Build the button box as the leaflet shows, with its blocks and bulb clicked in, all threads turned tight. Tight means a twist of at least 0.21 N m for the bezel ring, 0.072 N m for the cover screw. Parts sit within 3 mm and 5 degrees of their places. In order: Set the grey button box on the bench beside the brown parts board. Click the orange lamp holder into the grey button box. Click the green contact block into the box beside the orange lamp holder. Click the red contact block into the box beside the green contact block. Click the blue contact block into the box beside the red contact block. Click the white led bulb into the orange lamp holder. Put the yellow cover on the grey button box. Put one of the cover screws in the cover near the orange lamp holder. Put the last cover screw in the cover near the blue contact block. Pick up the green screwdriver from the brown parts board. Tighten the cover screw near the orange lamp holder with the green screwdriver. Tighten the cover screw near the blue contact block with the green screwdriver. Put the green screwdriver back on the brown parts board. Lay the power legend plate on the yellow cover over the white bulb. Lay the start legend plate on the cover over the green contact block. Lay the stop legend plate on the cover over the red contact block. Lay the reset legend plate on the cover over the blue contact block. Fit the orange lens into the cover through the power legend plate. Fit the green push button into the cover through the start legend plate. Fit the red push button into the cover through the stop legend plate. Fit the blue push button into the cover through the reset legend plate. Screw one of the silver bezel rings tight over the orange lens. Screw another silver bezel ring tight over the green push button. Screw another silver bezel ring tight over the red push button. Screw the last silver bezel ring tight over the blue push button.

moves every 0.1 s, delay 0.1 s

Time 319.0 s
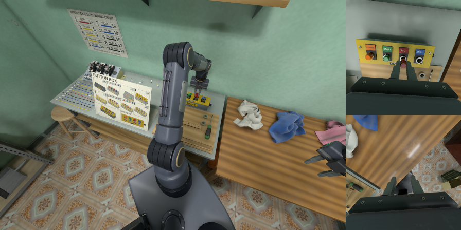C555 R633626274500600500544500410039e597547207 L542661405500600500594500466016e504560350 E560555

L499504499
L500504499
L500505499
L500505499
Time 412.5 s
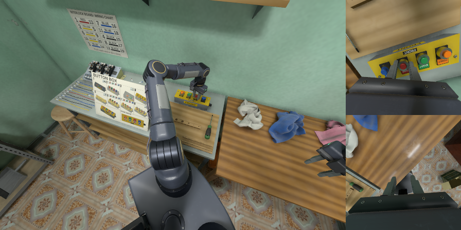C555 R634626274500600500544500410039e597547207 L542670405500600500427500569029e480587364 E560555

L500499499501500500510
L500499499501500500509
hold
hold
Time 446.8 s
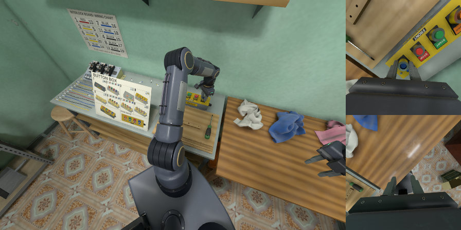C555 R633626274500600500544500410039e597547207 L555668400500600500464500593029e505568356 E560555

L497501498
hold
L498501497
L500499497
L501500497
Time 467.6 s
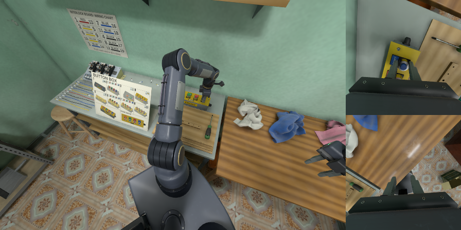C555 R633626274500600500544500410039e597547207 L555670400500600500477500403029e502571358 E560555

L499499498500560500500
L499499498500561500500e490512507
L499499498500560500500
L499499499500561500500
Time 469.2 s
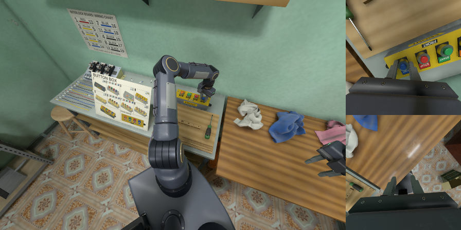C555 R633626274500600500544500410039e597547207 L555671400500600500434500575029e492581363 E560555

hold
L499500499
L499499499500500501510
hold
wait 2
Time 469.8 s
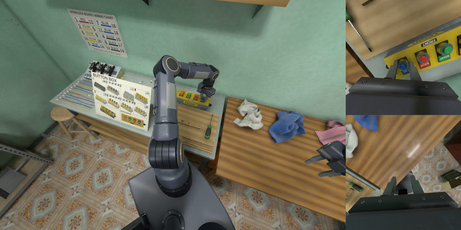C555 R633626274500600500544500410039e597547207 L554671400500600500435500576037e492581363 E560555

L500498498500496500500
L500498498500480500500
L500498499501463500500
L500499499501453500500e505495498
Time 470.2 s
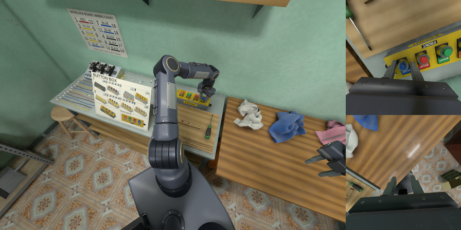C555 R633626274500600500544500410039e597547207 L554670400500600500432500573039e493580363 E560555

L501499499500452500500
L500499499500452500500
L500498499500453500462
L500498498500470500500
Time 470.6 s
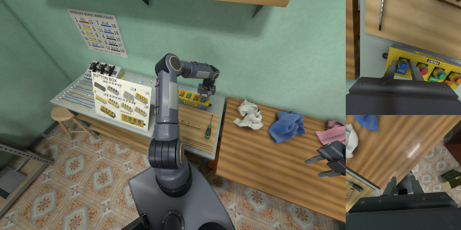C555 R633626274500600500544500410039e597547207 L555671400500600500400500508039e495578362 E560555

L500499499
hold
hold
hold
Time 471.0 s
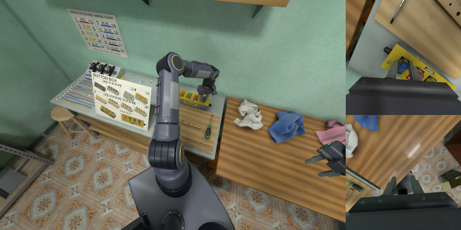C555 R633626274500600500544500410039e597547207 L555670400500600499402499481029e496576361 E560555

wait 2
L500500499501505500500
L500502499501509500500
L500502499500507500500
hold
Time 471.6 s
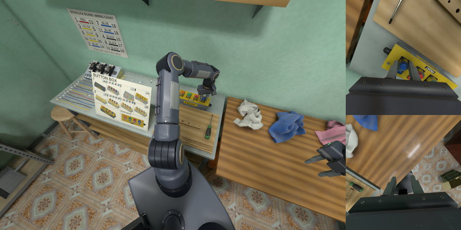C555 R633626274500600500544500410039e597547207 L555671400500600500401500485029e496576361 E560555

L500502499500502500500
hold
hold
L500500499
L500499499500501500510
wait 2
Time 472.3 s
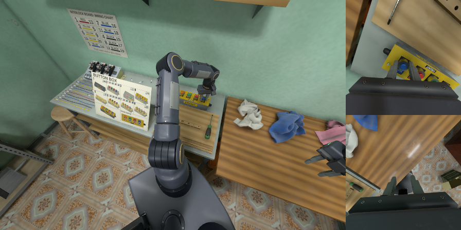C555 R634626274500600500544500410039e597547207 L555670400500600500401500489028e496577361 E560555

hold
hold
hold
L499490499
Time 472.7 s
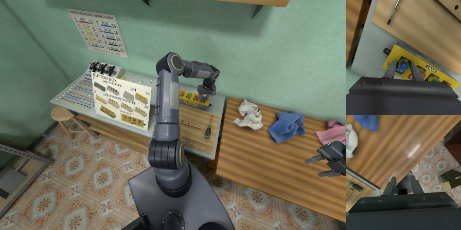C555 R633626274500600500544500410039e597547207 L555671400500600500401500490038e496577361 E560555

L499479499
L498465499
L495457500
L486455503e487482490
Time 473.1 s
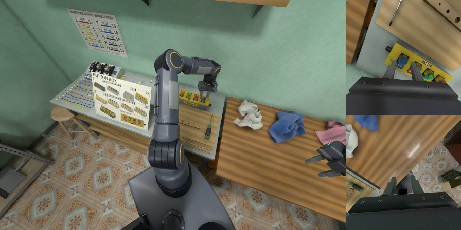C555 R633626274500600500544500410039e597547207 L554661400500600500401500490038e495573359 E560555

L475458507500500500540
L464469510500500500540
L458476513500500500540
L455481514500500500540
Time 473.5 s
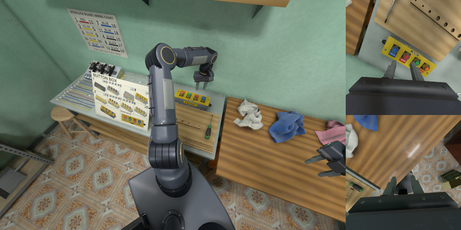C555 R633626274500600500544500410039e597547207 L543646404500600500401500490038e488565354 E560555

L459485512500500500540
L468488509500500500540
L478492506500500500540
L489495502500500500532
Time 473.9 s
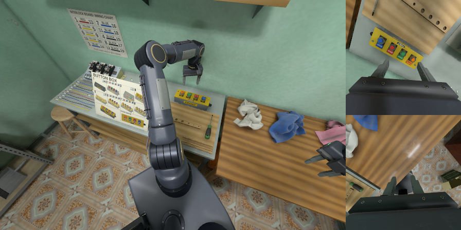C555 R634626274500600500544500410039e597547207 L528640409500600500401500490081e480561350 E560555

hold
hold
hold
hold
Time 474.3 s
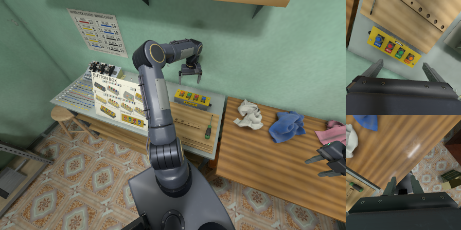C555 R634626274500600500544500410039e597547207 L526640409500600500400500490110e479560350 E560555

hold
hold
hold
hold
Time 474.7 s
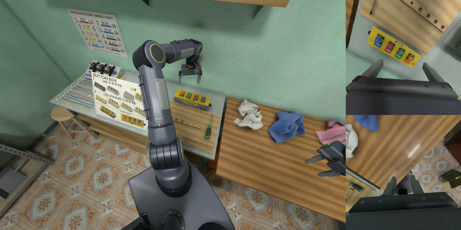C555 R634626274500600500544500410039e597547207 L526640409500600500400500490110e479560350 E560555

hold
hold
hold
hold
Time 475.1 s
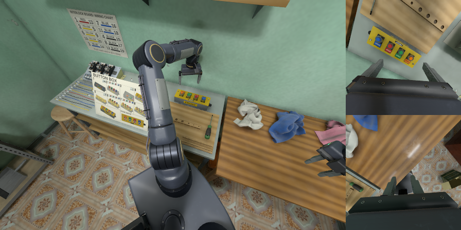C555 R634626274500600500544500410039e597547207 L526640409500600500400500490110e479560350 E560555

done
